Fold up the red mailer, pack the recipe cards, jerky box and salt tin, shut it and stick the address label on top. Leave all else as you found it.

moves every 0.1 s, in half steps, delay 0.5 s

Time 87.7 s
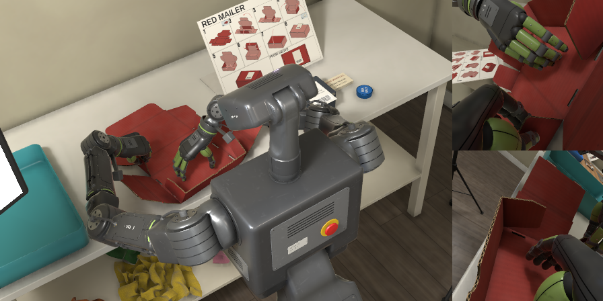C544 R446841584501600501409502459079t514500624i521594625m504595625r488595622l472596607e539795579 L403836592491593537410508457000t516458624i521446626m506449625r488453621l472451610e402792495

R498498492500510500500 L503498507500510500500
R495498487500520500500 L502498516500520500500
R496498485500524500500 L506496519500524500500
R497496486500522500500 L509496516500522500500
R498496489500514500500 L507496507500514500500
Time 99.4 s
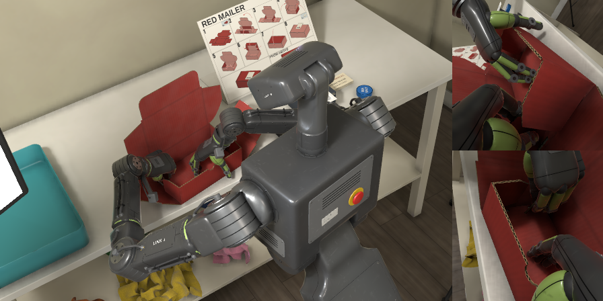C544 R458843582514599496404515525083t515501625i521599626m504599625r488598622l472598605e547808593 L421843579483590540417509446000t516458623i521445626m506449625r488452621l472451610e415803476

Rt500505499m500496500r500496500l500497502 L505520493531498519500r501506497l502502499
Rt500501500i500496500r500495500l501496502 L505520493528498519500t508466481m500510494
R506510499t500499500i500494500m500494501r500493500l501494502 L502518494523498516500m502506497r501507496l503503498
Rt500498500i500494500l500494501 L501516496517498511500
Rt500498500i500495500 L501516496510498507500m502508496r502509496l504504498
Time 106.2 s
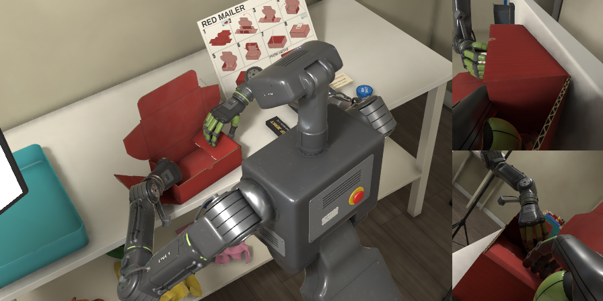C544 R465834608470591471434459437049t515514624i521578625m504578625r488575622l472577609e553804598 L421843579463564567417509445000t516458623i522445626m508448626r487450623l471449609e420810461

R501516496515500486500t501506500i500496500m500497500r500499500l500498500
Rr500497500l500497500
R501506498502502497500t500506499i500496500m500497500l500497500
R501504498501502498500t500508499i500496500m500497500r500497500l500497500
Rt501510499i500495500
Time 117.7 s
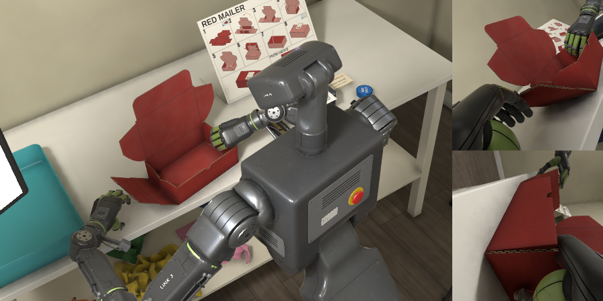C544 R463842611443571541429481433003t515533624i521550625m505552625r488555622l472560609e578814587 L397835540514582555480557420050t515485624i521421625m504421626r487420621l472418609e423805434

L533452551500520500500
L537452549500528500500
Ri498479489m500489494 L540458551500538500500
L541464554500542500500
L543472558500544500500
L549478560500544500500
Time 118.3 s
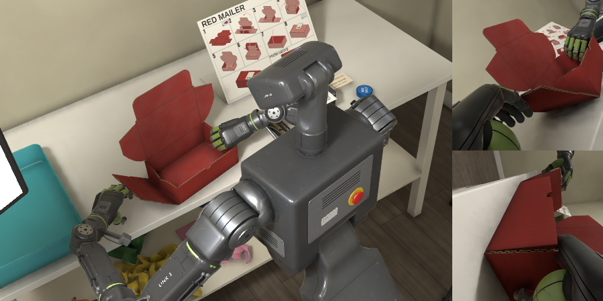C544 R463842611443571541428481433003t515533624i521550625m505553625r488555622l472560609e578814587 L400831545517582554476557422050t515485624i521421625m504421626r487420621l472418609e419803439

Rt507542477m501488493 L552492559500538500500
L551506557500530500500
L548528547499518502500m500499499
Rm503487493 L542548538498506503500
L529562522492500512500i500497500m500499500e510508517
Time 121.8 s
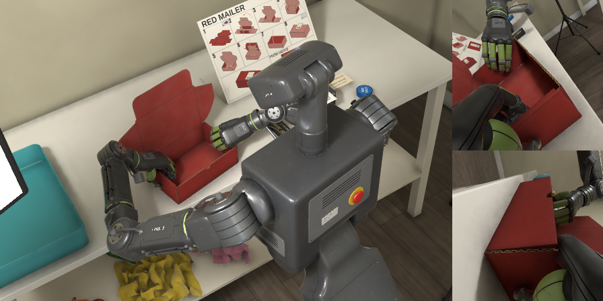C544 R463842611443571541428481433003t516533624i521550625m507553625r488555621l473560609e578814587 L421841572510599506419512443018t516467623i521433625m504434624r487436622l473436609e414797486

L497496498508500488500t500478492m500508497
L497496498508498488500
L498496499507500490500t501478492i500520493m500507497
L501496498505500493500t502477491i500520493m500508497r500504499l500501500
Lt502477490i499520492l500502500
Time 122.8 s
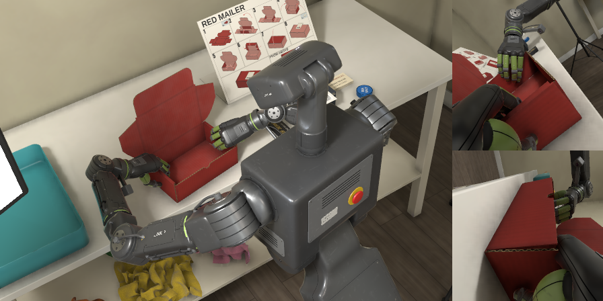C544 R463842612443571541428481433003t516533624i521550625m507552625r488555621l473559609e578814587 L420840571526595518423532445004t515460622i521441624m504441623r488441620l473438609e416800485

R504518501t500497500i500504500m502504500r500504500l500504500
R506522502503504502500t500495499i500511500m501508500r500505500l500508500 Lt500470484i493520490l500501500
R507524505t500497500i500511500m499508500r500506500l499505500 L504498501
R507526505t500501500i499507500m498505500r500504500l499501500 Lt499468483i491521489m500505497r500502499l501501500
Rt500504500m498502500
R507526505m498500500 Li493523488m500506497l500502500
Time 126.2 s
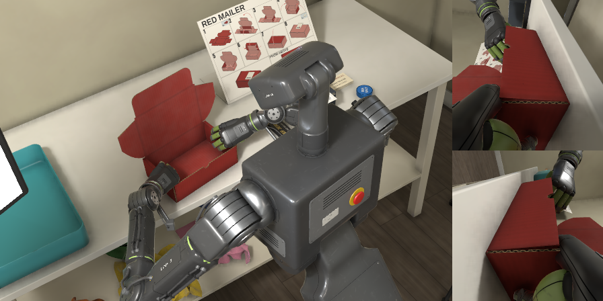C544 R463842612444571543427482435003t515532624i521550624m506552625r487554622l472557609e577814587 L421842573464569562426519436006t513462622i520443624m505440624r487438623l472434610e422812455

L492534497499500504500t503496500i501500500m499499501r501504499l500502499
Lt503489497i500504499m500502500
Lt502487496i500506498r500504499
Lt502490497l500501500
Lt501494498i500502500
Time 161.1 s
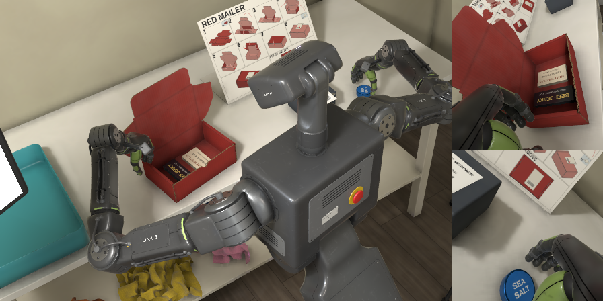C544 R586842671500600500446500584070t516506625i521591626m504591625r487592622l473593608e620788580 L413810561500600500461500408034t515478625i521429625m504429625r487428621l473426609e406789471

Rt500504500i500496500m500494500r500494500l500495501
Rt500510500i500490500m500488500r500488500l500488501
Ri500490500m500488500r500488500l500486501
Rt500509500i500490500m500488500r500488500l500489500
Rt500509500i500490500m500495500r500495500l500495500
Rt500497500i500495500m499500500r500495500l500497500
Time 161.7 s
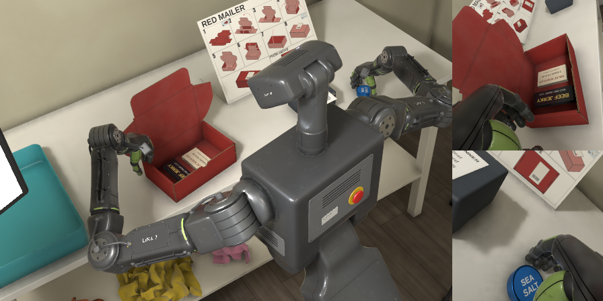C544 R586846671500600500446500584073t515503625i521591626m504591625r487592622l473593608e619790580 L413810561500600500461500408034t515478625i521429625m504429625r487428621l473426609e406789471

Rt500499499i500499499m500499499r500496500l500498500
Rt501509499i500495499m500496499
Rt502522497i500491499m500494499
Rt502527495i500488498m500493499
Rt501524495i500487497m500492498
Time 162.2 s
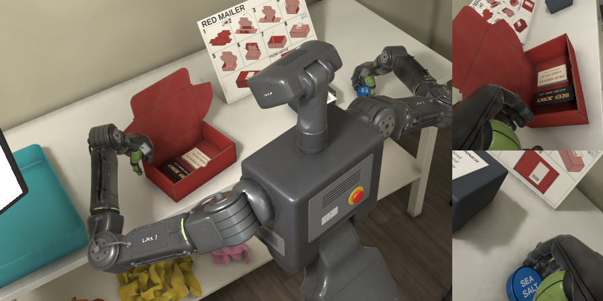C544 R585846672500600500446500584049t515513625i521577626m504578626r487576622l473576609e619790580 L413810561500600500461500408034t515478625i521429625m504429625r487428621l473426609e406789471

Rt501526495i500484497m501488498r500497500l500496500
Rt501525495
Ri499484497
Rr500496499
hold
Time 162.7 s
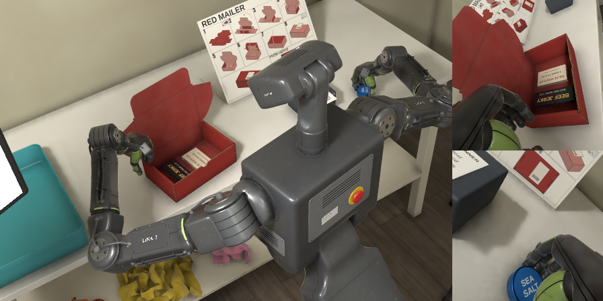C544 R586846671500600500446500584047t516515624i521577625m504578625r487572622l473574609e619790580 L413810561500600500461500408034t515478625i521429625m504429625r487428621l473426609e406789471

hold
hold
R499494497
R499478497
R499458497
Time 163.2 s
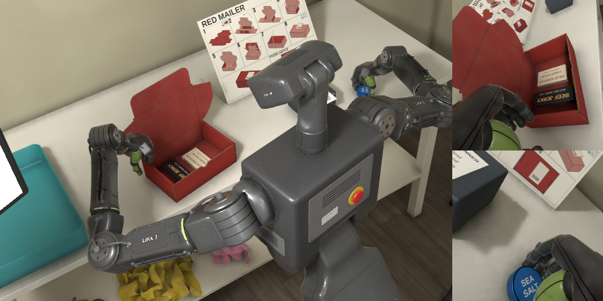C544 R586846672500600500446500584046t516515625i521576625m504577626r487570622l473571609e619790580 L413810561500600500461500408034t515478625i521429625m504429625r487428621l473426609e406789471

R499444497
R499436497
R499426497t500526494m500489497
R499424497
R501434498
R499450497
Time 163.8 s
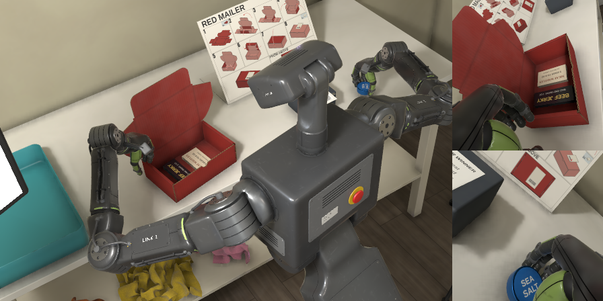C544 R586839671500600500446500584046t516515625i521576625m504577626r487569622l473571609e620787580 L413810561500600500461500408034t515478625i521429625m504429625r487428621l473426609e406789471

R499470497
hold
hold
R466494482500488500500
R433490464500474500500e502494501
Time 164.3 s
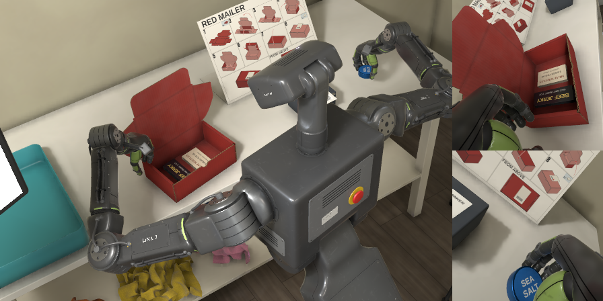C544 R586822671500600500446500584046t516514624i521575625m504577625r487569622l473571609e622781580 L413810561500600500461500408034t515478625i521429625m504429625r487428621l473426609e406789471

R413488453500466500500
R407488449500462500500t499527494m501489497r501498500
R399486446500460500500
R395486445500458500500
R398488447499458502500e490460529
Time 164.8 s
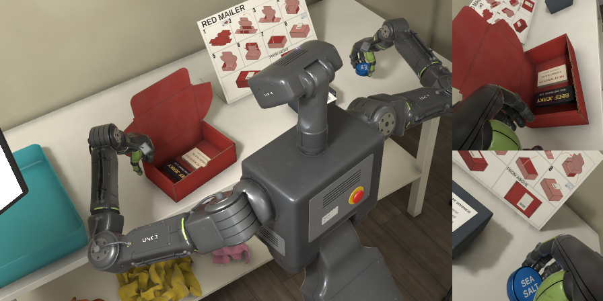C544 R579820668500600500438500579046t516514624i521575625m504577625r487569622l473571609e623780581 L413810561500600500461500408034t515478625i521429625m504429625r487428621l473426609e406789471

R401486447499460502500e484458535
R410486451501464503500
R415488454501466503500e465530527
R412490455501466503500e449560528
R403488451499462502500
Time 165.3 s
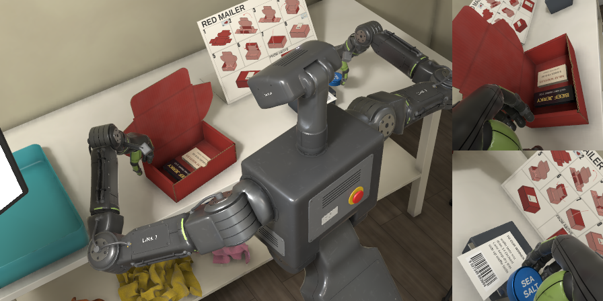C544 R552818654501600500414501550046t515514624i521575625m504577625r487570622l473571609e621775586 L413810561500600500461500408034t515478625i521429625m504429625r487428621l473426609e406789471

R396486446500458500500
R391486443502456501500
R391486443501458503500
R394486442499458502500
R396486443500458500500
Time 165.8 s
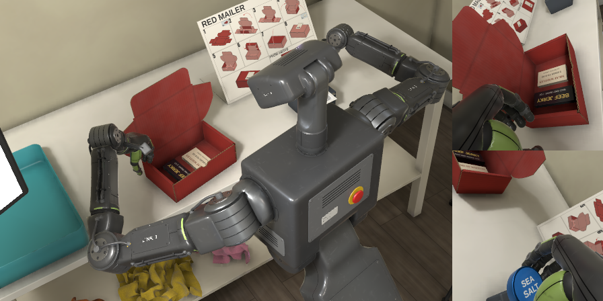C544 R527815641500600500402500519046t515514624i521575625m504577625r487570622l473571609e609782594 L413810561500600500461500408034t515478625i521429625m504429625r487428621l473426609e406789471

R393488444502458501500
R393490444501460503500t501526495r501497499
R394494442499462502500
R396498443500466500500
R396506443502470501500
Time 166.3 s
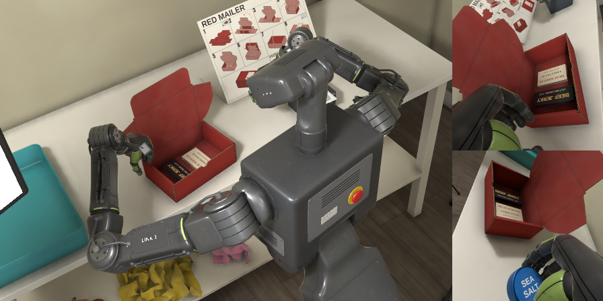C544 R498812625500600500402500478046t515514624i521575625m504577625r487570622l473571609e583792603 L413810561500600500461500408034t515478625i521429625m504429625r487428621l473426609e406789471

R397512445502474501500
R401518447500478500500
R412520452499482502500
R431518463501488503500
R454510476501492503500
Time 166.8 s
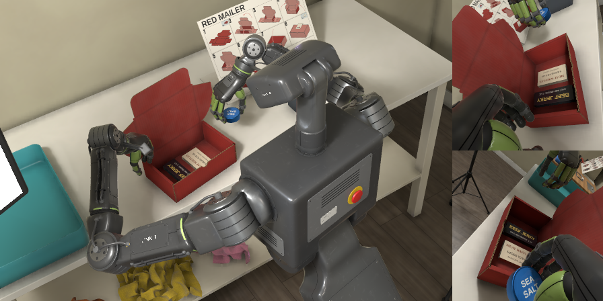C544 R469812610500600500416500446046t515514624i521575625m504577625r488569622l473571609e553793605 L413810561500600500461500408034t515478625i521429625m504429625r487428621l473426609e406789471

R480504486
R498500496t502527495
hold
hold
hold
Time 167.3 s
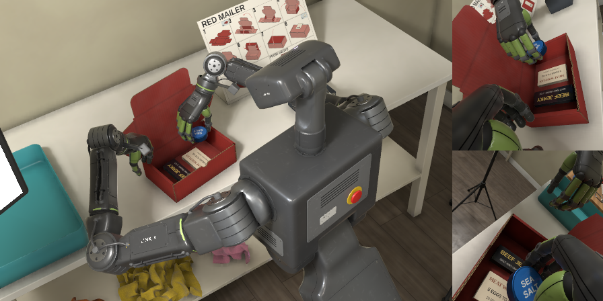C544 R447817598500600500425500434046t515514624i521575625m504577625r488569622l473571609e532792599 L412810561500600500461500408034t515478625i521429625m504429625r487428621l473426609e406789471

hold
R504498501
R506498502
hold
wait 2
R499524502501500498500
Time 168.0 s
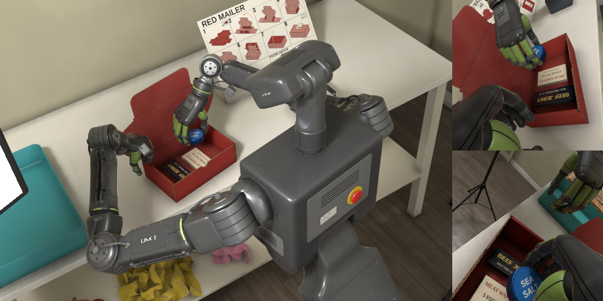C544 R447818598500600500425500434046t516514624i521575625m504576625r488569622l473571609e532792599 L413810561500600500461500408034t515478625i521429625m504429625r487428621l473426609e406789471

R496554502501498498500
R499572502
R502572501
R503560499
R503544499
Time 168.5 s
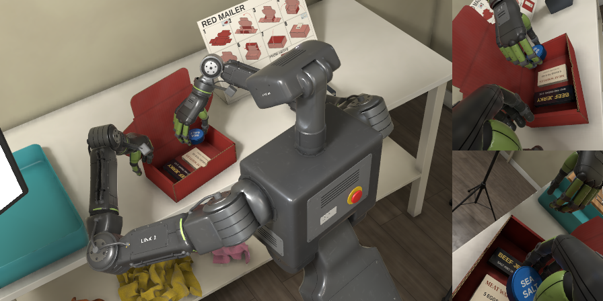C544 R447820598500600500425500434046t516514624i521575625m504576625r488569622l473571609e532793599 L413810561500600500461500408034t515478625i521429625m504429625r487428621l473426609e406789471

R503534499
R503526499t500521497i499489499m500491498
R504512498t500507499i500496499m500497499r500499500
Rt500499500i500501500m500501500r500501500l500501500
Rt500497500i500503500m500503500r500504500l500504500
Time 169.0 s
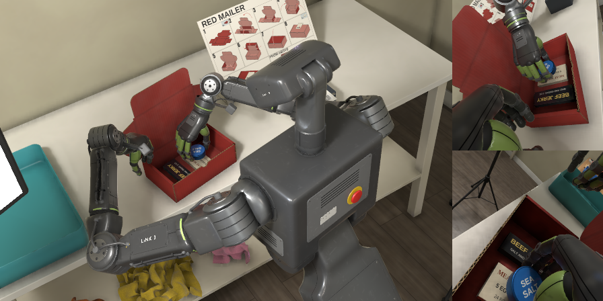C544 R446837599501600500426501433046t516514624i521575625m504576625r488569622l473571609e532799595 L413810561500600500461500408034t515478625i521429625m504429625r487428621l473426609e406789471

R502498501t500496500i500505500m500505500r500506500l500506500
Rt500493500i500511500m500510500r500515500l500517500
Rt499495500i500508500m500507500r500514500
Rt499498500l500509499
Rt500501500
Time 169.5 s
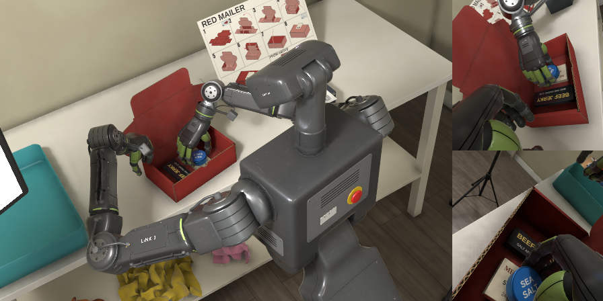C544 R447841599501600500426501433051t516511625i521577625m504578625r488570622l473572609e533800594 L413810561500600500461500408034t515478625i521429625m504429625r487428621l473426609e406789471

hold
Rt500501500
hold
hold
hold
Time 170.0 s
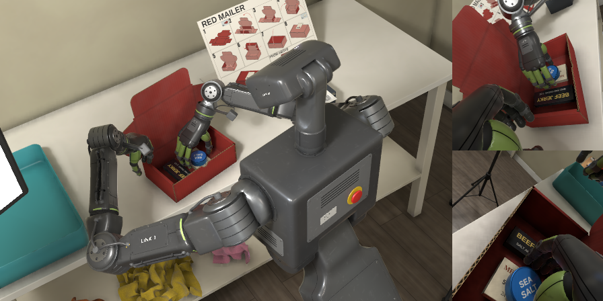C544 R446841599501600500426501433065t515506625i521586626m504587625r488586622l473589609e532800594 L413810561500600500461500408034t515478625i521429625m504429625r487428621l473426609e406789471

R503474499 L481492489506486492500r500499500l500499500
R504448498 L456484480512468482500
R502424497 L435480468518454474500
R503412492500502500500t500505500i500495500m500494500r500494500l500494500 L424478463520448467500
R504396491501512503500t500512500i500488500m500488500r500488500l500487500 L422478462520448467500
R505390489501526503500i500488500m500488500r500488500l500488500 L430480467519452472500
R506388487499546504500t500510500i500495500m500495500r500495500l500496500e518472524 L448482474515460479500
R505388482501562506500t500503500i500496500m500496500r500496500l500497500e517474521 L465486481510472485500
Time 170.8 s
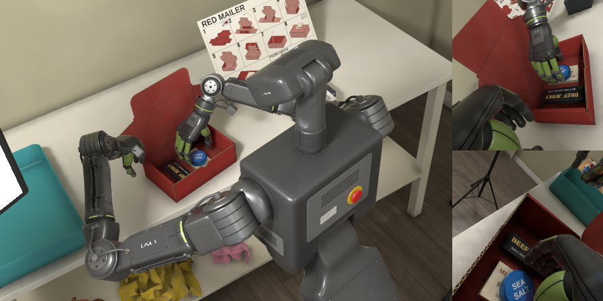C544 R447832599500600500426501433064t515507625i521586626m504587625r488586622l473589609e532797596 L405808557511599509482511402034t515478625i521429625m504428625r487427621l473426609e407790462

R504388481502570508500t500503500r500498500 L482492490506484492500
R496386485502574508500t500503499i500496499
R481394499500574507500t501513497i499492498m500496499
R465398515502572508500t500501500i499500500m500499500
R450410531502566508500t499497501i500502501
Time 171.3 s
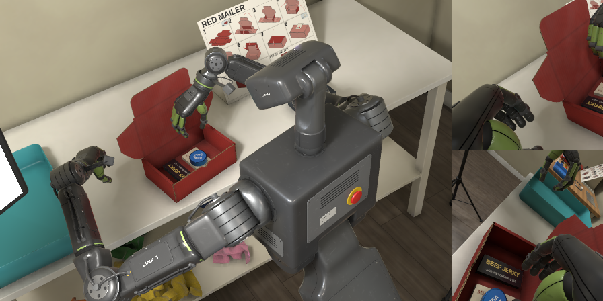C544 R447803595497600502408498460039t515520625i521574626m504574625r488574622l473576609e536790602 L388803550525591532525525407034t515478625i521429625m504428625r487427621l473426609e409791447

R442422543502560508500t499496501i500503501r500497500l500498500e444416493
R440436549501554506500t500504500i500497500m500498500e452416489
R445452549501546506500t500501500i500499500m500499500
R459490540501532506500t500507498i500496499m500498499 L503496499
R475528526502516504500t500503500i500495500m500495500r500495500l500495500
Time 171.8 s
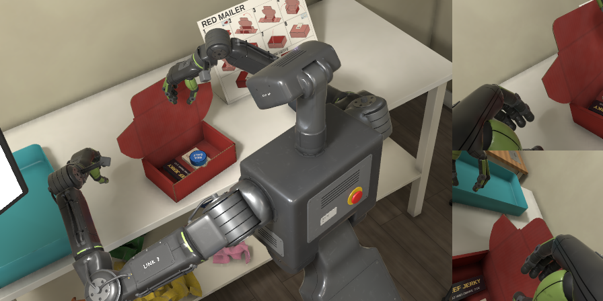C544 R439775597492599507404490526031t515524624i521570625m504571625r488573622l473574609e525776602 L387803549526591533528526408034t515478625i521429625m504428625r487427621l473426609e409791446

R488546518502506501500i500496500
R495546511l500496500
R498540506t501508498i500496499m500498499
R501534503t500503500i500496500m500495500r500495500l500496500
R502518501l500495500
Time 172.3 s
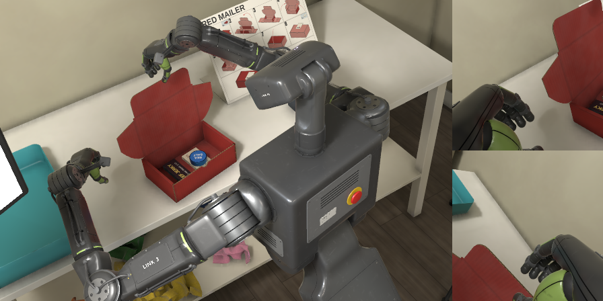C544 R426768608491599511420486558023t515529623i521567625m504568625r488569622l473571609e515763598 L387803549526591533528526407034t515478625i521429625m504428625r487427621l473426609e409790446

R503506499t499500501i500497500m500496500r500495500l500495500
Rt499502501i500496500m500495500r500495500l500495500
Rt500503500i500496500m500495500r500495500l500495500
Rt500504500i500496500m500495500r500495500l500495500
Rt500505500i500496500m500495500r500495500l500495500
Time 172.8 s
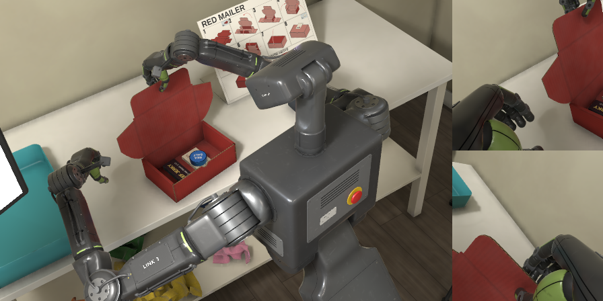C544 R424778610491599511420486558013t516533624i521561625m504561625r488561622l473564609e516769598 L387803549526591533528526407034t515478625i521429625m504428625r487427621l473426609e409790446

Ri500496500m500495500r500495500l500495500
Rt500504500i500495500
Rt501509497i500495498m500498499r500497500l500496500
Rt503525489i499488494m500495497
Rt505538478i499480489m501491494
